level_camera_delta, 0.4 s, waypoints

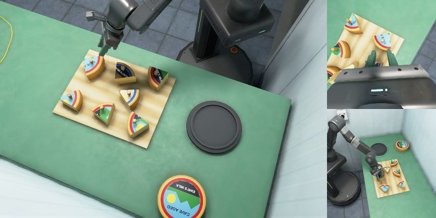R -241 850 602, -50 86 -12, -20 2 98, 32. Camera 1826, 0 92 38, 100 0 0

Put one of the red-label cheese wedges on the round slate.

R490514498500500501500
